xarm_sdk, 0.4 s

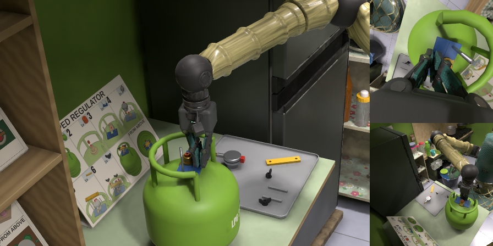R 709 26 292, -1 -1 -100, 98 17 -1, 6. Camera 131 1133 1167, 41 -74 -53, -89 -45 -7
arm.set_servo_cartesian([708.8, 25.9, 291.8, -179.3, 0.2, 99.9])
arm.set_gripper_position(43)

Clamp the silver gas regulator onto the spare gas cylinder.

arm.set_servo_cartesian([709.1, 25.6, 291.6, -179.3, 0.2, 99.9])
arm.set_gripper_position(157)
